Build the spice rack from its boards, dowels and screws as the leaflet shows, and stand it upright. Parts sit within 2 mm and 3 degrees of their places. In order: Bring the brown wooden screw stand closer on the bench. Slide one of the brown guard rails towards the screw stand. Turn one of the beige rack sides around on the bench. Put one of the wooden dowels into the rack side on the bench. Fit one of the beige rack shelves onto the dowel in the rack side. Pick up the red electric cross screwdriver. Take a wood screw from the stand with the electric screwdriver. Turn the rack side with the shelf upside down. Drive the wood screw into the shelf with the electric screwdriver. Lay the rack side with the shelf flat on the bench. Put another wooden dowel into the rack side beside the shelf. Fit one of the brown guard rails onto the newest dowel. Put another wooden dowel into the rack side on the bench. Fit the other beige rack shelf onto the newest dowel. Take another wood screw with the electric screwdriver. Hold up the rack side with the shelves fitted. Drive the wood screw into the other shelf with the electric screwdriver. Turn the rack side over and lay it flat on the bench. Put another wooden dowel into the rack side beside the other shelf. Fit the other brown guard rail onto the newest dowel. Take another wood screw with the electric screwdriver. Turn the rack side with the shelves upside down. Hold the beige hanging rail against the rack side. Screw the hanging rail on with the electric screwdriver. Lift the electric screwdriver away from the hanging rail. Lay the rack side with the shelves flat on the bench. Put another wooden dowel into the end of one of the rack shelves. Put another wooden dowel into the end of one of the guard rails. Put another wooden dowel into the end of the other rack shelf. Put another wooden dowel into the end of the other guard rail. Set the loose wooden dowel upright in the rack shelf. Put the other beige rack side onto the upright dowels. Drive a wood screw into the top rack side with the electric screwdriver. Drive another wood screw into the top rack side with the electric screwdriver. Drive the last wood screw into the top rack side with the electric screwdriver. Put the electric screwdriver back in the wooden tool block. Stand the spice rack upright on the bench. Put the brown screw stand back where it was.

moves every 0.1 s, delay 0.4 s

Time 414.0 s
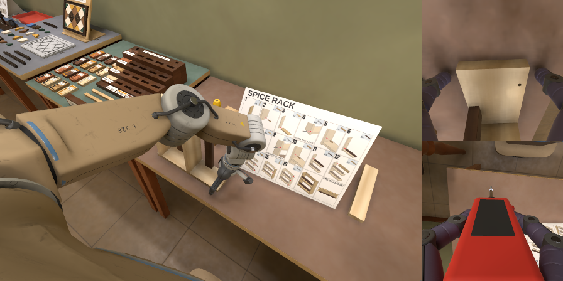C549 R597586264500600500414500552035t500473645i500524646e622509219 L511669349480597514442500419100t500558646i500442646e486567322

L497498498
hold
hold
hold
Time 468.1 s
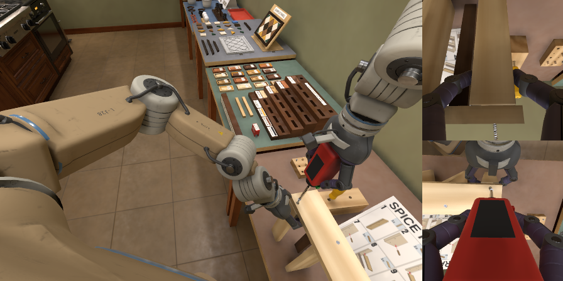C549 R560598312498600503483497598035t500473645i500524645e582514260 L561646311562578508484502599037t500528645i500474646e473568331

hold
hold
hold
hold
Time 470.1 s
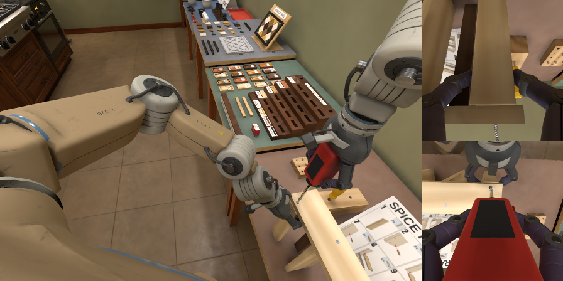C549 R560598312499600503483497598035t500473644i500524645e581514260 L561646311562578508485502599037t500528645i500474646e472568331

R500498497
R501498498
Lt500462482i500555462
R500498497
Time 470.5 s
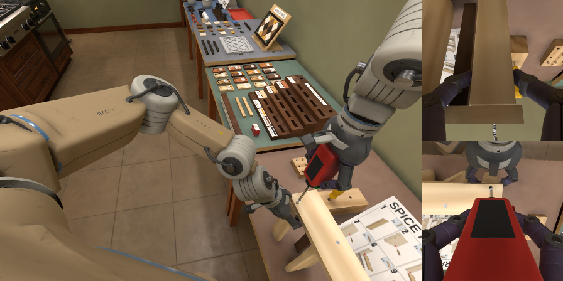C549 R560599312499600502483498598035t500473645i500524645e581514260 L561646311562578508485502599037t500528645i500474646e472568331

hold
hold
hold
L497501498
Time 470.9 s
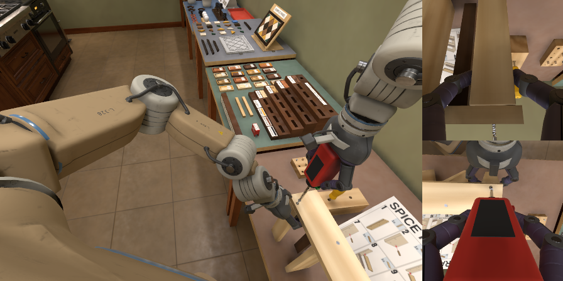C549 R560599311499600502483498598035t500473645i500524646e581514260 L560646310562578508484502599037t500528645i500474646e472568331

hold
hold
hold
hold
R500502498
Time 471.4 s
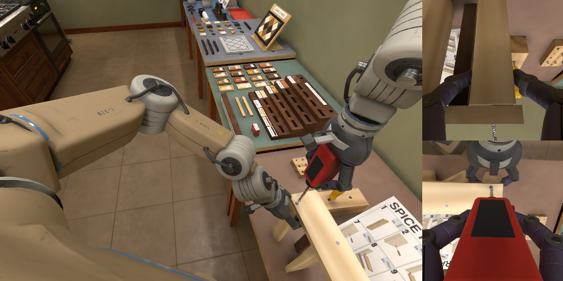C549 R560599311498600502483498598035t500473645i500524646e581514260 L560646310562578508484502599037t500528645i500474646e472568331

R500505498
R500508498
R501511498
R501511498
R501511498
hold
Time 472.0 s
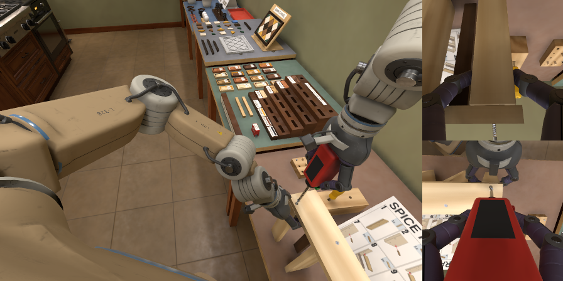C549 R560599311498600502483498598035t500473645i500524645e581514260 L560646311562578508484502599037t500528645i500474646e472568331

hold
hold
hold
hold
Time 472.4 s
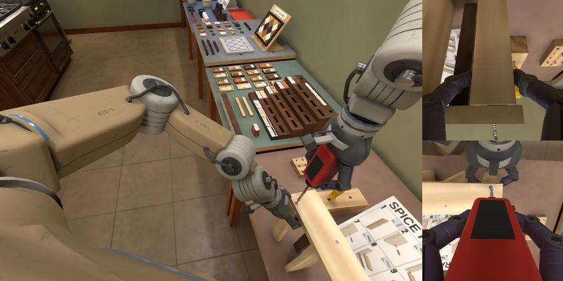C549 R560599312498600502483498598035t500473644i500524645e582515261 L560646311562578508484502599037t500528645i500474646e472568332

hold
hold
hold
R500510498
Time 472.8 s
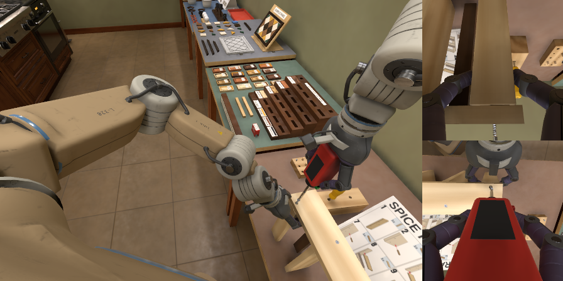C549 R560599312498600502483498598035t500473644i500524645e581515261 L560646311562578508484502599037t500528645i500474646e472568332

R500509498
hold
hold
hold
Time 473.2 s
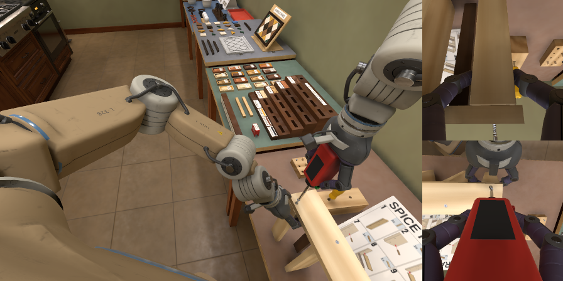C549 R560599312498600502483498598035t500473644i500524645e581515261 L560646311562578508484502599037t500528645i500474646e472568332

hold
hold
hold
hold
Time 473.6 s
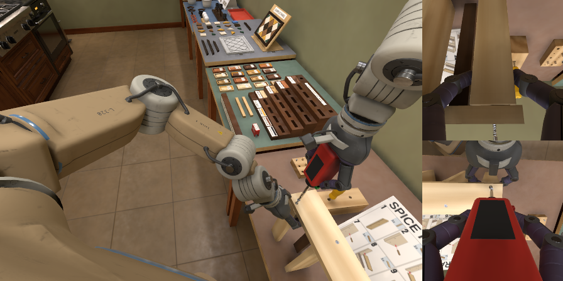C549 R560599312498600502483498598035t500473644i500524645e581515261 L560646311562578508485502599037t500528645i500474646e472568332

hold
hold
hold
hold
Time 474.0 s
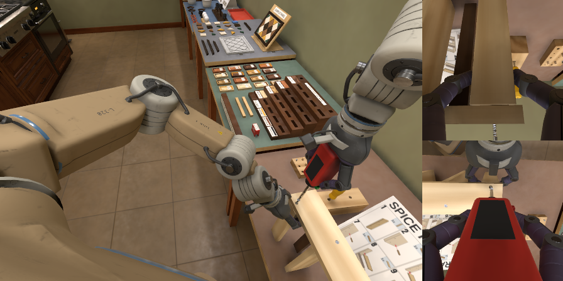C549 R560599312498600502483498598035t500473644i500524645e581515261 L560646311562578508485502599037t500528645i500474646e472568332

R501505498
R501501498
R500500498
hold
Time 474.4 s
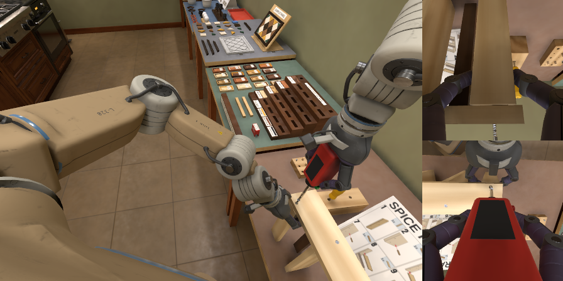C549 R560599312498600502483498598035t500473644i500524645e581515261 L560646311562578508485502599037t500528645i500474646e472568332

hold
hold
hold
hold
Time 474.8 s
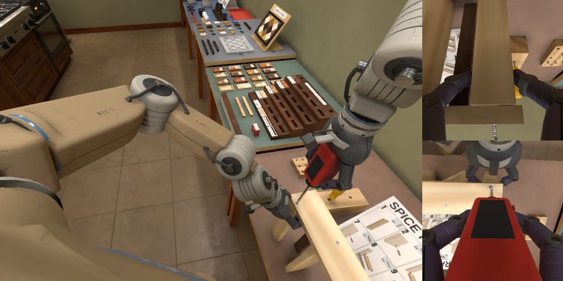C549 R560599311498600502483498598035t500473645i500524646e581514260 L560646311562578508485502599037t500528645i500474646e472568331

hold
hold
R500499498
R500497498
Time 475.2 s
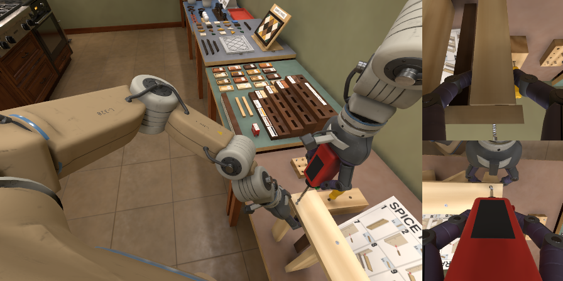C549 R560599311498600502483498598035t500473645i500524646e581514260 L560646310562578508484502599037t500528645i500474646e472568331

hold
hold
hold
L500501498
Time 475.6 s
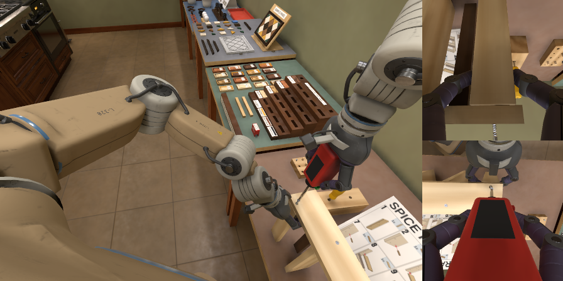C549 R560599311498600502483498598035t500473645i500524646e581514260 L560646310562578508484502599037t500528645i500474646e472568331

L502501499
hold
hold
hold
R500501498
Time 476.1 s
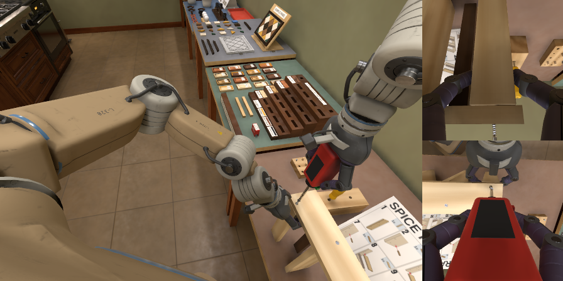C549 R560598311499600502483498598035t500473645i500524646e581514260 L560646310562578508484502599037t500528645i500474646e472568331

R500505498e498502502
R500508497
R500511497
hold
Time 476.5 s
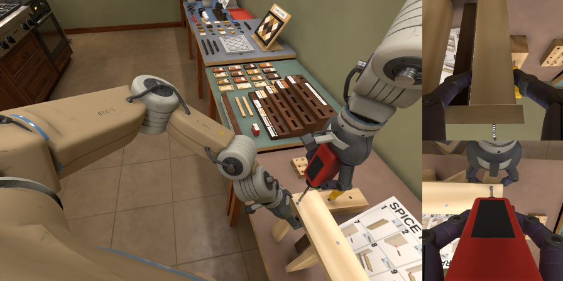C549 R560598311499600502483498598035t500473645i500524646e581514260 L561646310562578508484502599037t500528645i500474646e472568331

R501511498
hold
hold
hold
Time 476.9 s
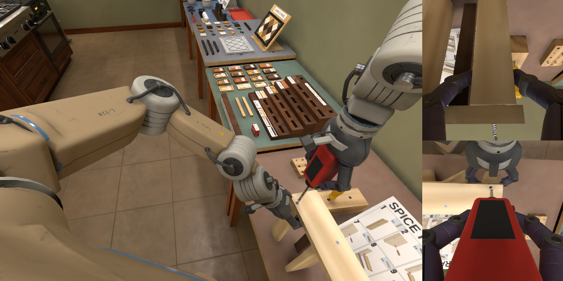C549 R560599312499600502483497598035t500473644i500524645e581514261 L561647311562578508484502599037t500528645i500474646e473568331

hold
hold
hold
hold
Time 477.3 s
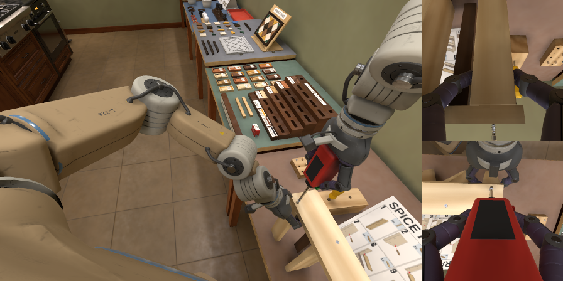C549 R560600312499600502483498598035t500473645i500524645e581514261 L561647311562578508484502599037t500528645i500474646e473568331

hold
hold
hold
hold
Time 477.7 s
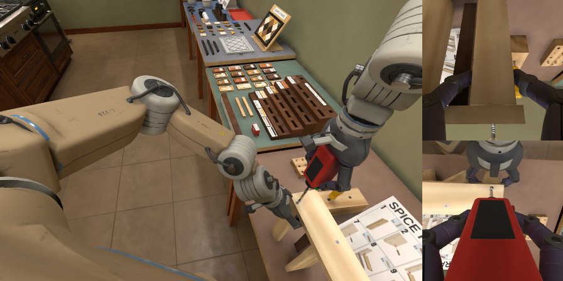C549 R560600312499600502482498598035t500473645i500524645e581515261 L561647311562578508485502599037t500528645i500474646e473568331

hold
hold
hold
hold
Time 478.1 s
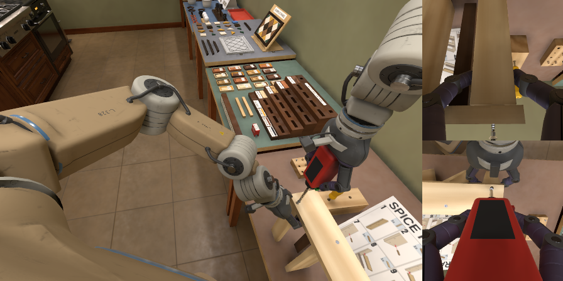C549 R560600312499600502482498598035t500473645i500524645e581515261 L561647311562578508485502599037t500528645i500474646e473568331

hold
hold
hold
hold
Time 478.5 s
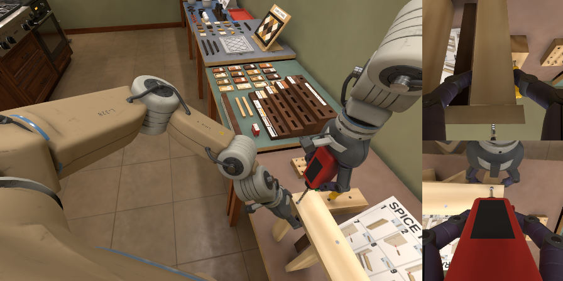C549 R560601311499600502482498598035t500473645i500524645e581515261 L561647311562578508485502599037t500528645i500474646e473568331

hold
hold
hold
hold
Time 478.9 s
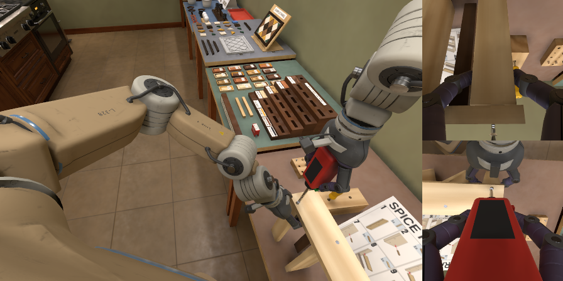C549 R560601311499600502482498598035t500473645i500524645e581515261 L561647311562578508485502599037t500528645i500474646e473568331

hold
hold
hold
hold
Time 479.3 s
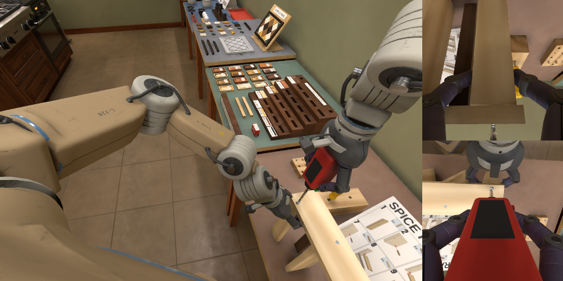C549 R560601311499600502482498598035t500473645i500524646e581515261 L561647311562578508485502599037t500528645i500474646e473568331

hold
hold
hold
R500502498
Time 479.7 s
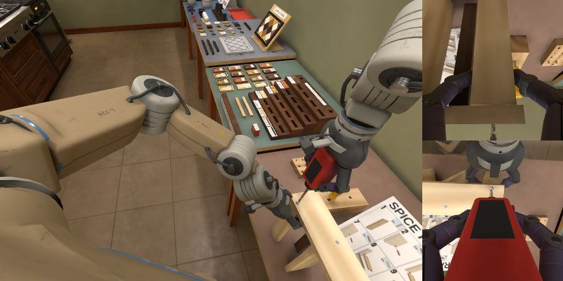C549 R560601311499600502482498598035t500473645i500524646e581515261 L561647311562578508485502599037t500528645i500474646e473568331

R500501498
R500500498
R500499498 L499501498500498501500
hold
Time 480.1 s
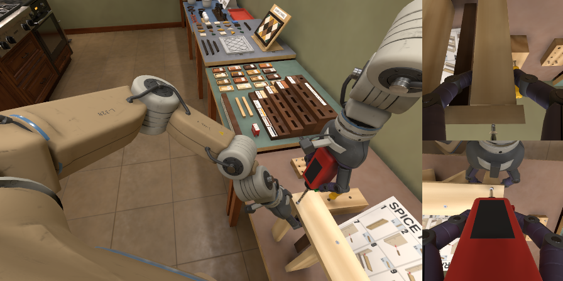C549 R560601311499600502482498598035t500473645i500524646e581515261 L561647311562578508485502599037t500528645i500474646e473568331

hold
R500500498 L498501499500499500500
R500501499 L498501499500498500500
R500502499 L498501500
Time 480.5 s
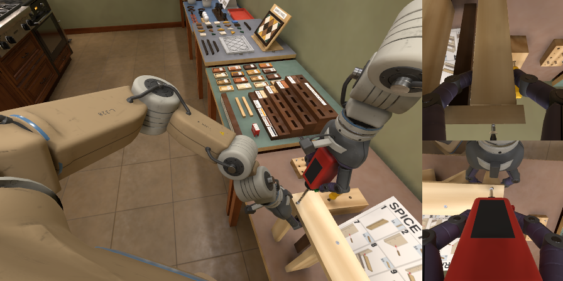C549 R560601311499600502482498598035t500473645i500524646e581515260 L561647311561579508484502599037t500528645i500474646e473568331

R500502498 L498501500
hold
hold
L498501500500498500500
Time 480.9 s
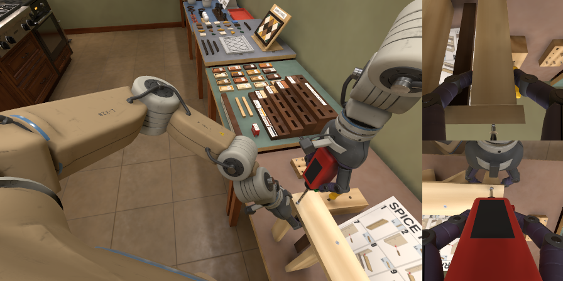C549 R560601311499600502482498598035t500473645i500524646e581515261 L561647311561578509483502599037t500528645i500474646e473568331

R500503499 L498501501
L498501501500498501500
R500503498 L498501501500498501500
hold
L498501501500498500500
